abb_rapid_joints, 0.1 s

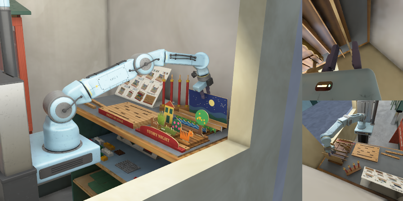R joints 11 63 -11 35 -2 71 52, 823 -165 186, 40 0 -92, 92 -1 40, 34. Torso joints 587. Camera -467 -1150 603, 64 71 -28, 75 -67 1
MoveAbsJ [10.5,63.4,-10.8,34.6,-2.5,70.5,52.1], vmax, fine, tool0;
g_MoveTo 34.4;
Set_torso [586.8];

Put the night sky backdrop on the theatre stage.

MoveAbsJ [10.6,63.3,-10.7,34.9,-2.4,70.4,52.0], vmax, fine, tool0;
g_MoveTo 6.4;
